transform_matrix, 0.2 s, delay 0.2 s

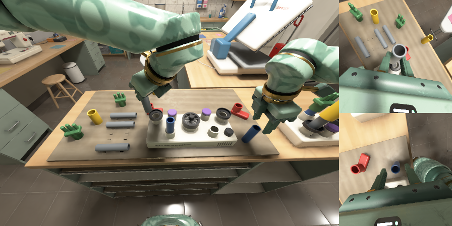R 394 -324 127, 0 -26 -97, -100 1 -1, 50. L 462 68 210, 44 43 -79, 75 -66 5, 27. Base. Camera 165 -3 428, 69 -2 -72, -3 -100 0
right matrix: -0.008 -1.000 0.004 0.394 -0.967 0.006 -0.256 -0.324 0.256 -0.006 -0.967 0.127; gripper: 0.050
left matrix: 0.503 0.746 0.437 0.462 0.608 -0.664 0.434 0.068 0.614 0.048 -0.788 0.210; gripper: 0.027
base: 0.000 0.000 0.000

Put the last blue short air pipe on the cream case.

right matrix: -0.009 -1.000 0.004 0.394 -0.967 0.007 -0.256 -0.323 0.256 -0.006 -0.967 0.127
left matrix: 0.498 0.706 0.504 0.467 0.499 -0.708 0.500 0.037 0.710 0.002 -0.705 0.201; gripper: 0.021
